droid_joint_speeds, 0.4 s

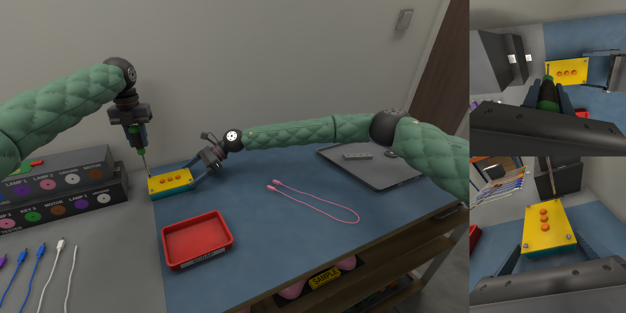R joints 91 35 -99 86 -38 34 -61, 912 24 32, 13 87 -47, 99 -15 0, 110. L joints 106 26 -96 67 102 -96 13, 965 151 183, 0 0 -100, -47 -88 0, 29. Torso joints 455. Base. Camera 267 210 487, 74 -44 -51, -53 -85 -4

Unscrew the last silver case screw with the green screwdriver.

[0.00, 0.00, 0.00, 0.00, 0.00, 0.00, 0.00, 0.00, 0.00, 0.00, 0.00, 0.00, 0.00, 0.00, 0.67, 0.91, 0.000, 0.000, 0.000, 0.000]
